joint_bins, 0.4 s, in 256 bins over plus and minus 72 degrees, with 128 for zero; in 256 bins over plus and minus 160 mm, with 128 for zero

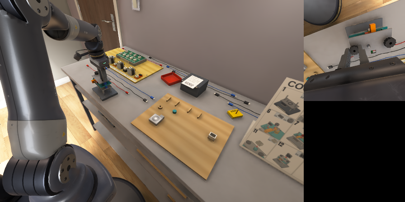R joints -35 34 77 0 69 -135, 457 277 124, 0 0 -100, 18 98 0, 23. Torso joints 438. Base. Camera 99 -297 522, 60 44 -67, 59 -81 0

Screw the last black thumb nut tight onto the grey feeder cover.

128 128 128 128 127 148 0 128 128 128 128
